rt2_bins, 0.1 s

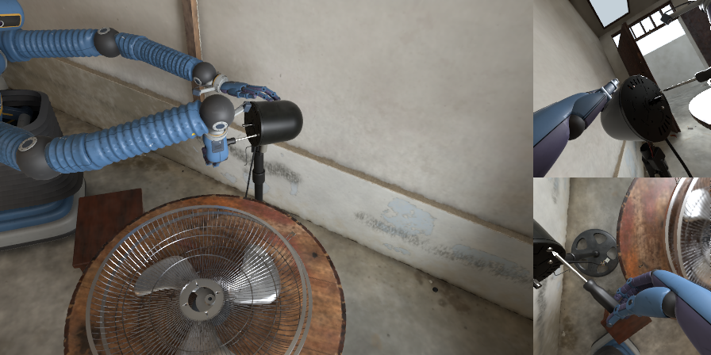R 883 -625 853, -12 81 -57, 6 -57 -82, 20, tips 14 28 144, 25 63 143, 7 63 144, -10 53 138. L 1050 -469 807, 31 -66 -68, -67 36 -65, 19, tips 62 -120 84, 32 -153 119, -16 -154 126, -23 -143 126. Camera 766 -1476 1616, 23 65 -73, 96 -29 5

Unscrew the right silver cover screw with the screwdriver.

0 128 128 128 128 128 128 245 128 128 128 128 128 128 128 128 128 128 128 128 128 128 128 128 128 128 248 128 128 128 128 128 128 128 128 128 128 128 128
